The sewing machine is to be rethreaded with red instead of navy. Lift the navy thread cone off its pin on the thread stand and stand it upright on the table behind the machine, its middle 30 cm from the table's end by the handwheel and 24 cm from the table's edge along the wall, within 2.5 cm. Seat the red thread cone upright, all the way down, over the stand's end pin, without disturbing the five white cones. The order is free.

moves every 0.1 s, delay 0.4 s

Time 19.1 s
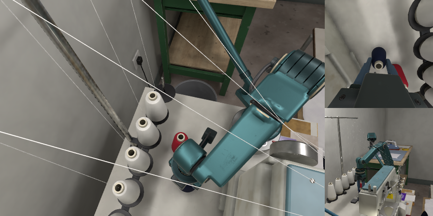C562 R499645274500600499426500567042

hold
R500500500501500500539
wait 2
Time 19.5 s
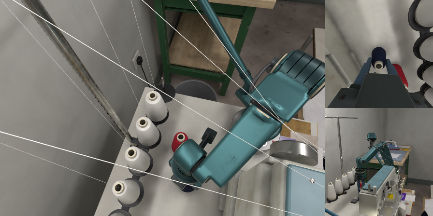C562 R499645274500600499426500567041

hold
hold
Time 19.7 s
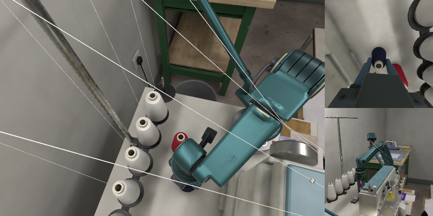C562 R499645274500600499426500567041

hold
R500488502
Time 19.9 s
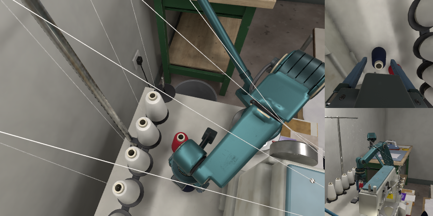C562 R499645274500600500426500567080

R500477506
R499470521
R498473538
R497481554
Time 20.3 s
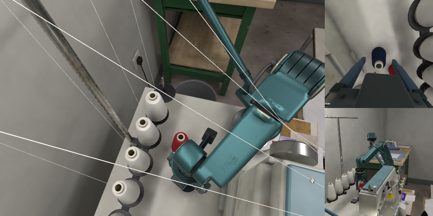C562 R499645274500600500426500567080

R496490560
R495495554
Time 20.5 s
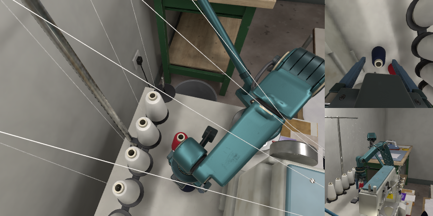C562 R499642275500600500426500567080

R495497542
R497498525
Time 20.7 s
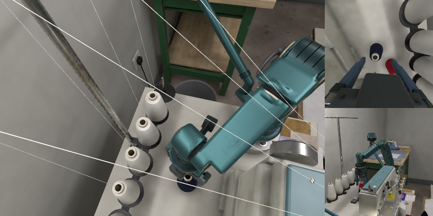C562 R499637280500600500426500567080

R499499512
hold
